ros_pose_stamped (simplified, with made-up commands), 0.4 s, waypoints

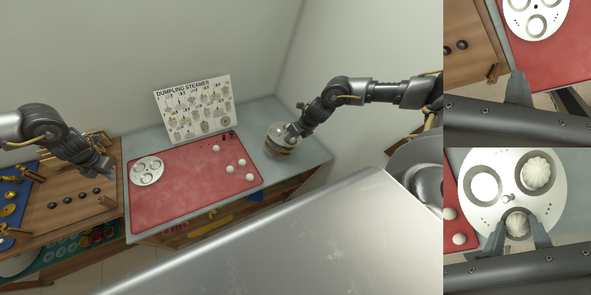R 435 -512 163, 21 0 -98, 0 -100 0, 39. L 521 267 187, 0 0 -100, -50 -87 0, 0. Base. Head -22 54. Camera 118 -27 746, 54 -22 -81, -37 -93 0
right_pose: {position: {x: 0.4353, y: -0.5115, z: 0.1634}, orientation: {x: -0.995, y: 0.000, z: -0.103, w: 0.001}}
right_gripper: {position: 0.0395}
left_pose: {position: {x: 0.5207, y: 0.2670, z: 0.1871}, orientation: {x: 0.966, y: -0.259, z: -0.001, w: 0.002}}
left_gripper: {position: 0.0000}
base: {forward: 0.0000, left: 0.0000, turn_left: 0.000}
head: {pan: -0.382, tilt: 0.948}

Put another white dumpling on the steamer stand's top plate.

right_pose: {position: {x: 0.4335, y: -0.5121, z: 0.1628}, orientation: {x: -0.995, y: 0.000, z: -0.103, w: 0.001}}
right_gripper: {position: 0.0545}
left_pose: {position: {x: 0.5208, y: 0.2673, z: 0.1870}, orientation: {x: 0.966, y: -0.259, z: -0.001, w: 0.002}}
left_gripper: {position: 0.0005}
base: {forward: -0.0002, left: -0.0001, turn_left: 0.000}
head: {pan: -0.383, tilt: 0.948}
